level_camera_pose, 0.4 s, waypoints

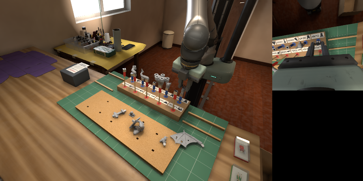R 205 358 490, 9 98 18, 73 6 -68, 23. Base. Camera 491, 0 61 79, 100 0 0
R551589373509598518573506432023 B500500500

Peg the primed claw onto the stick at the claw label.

R551591372511598519576504435020
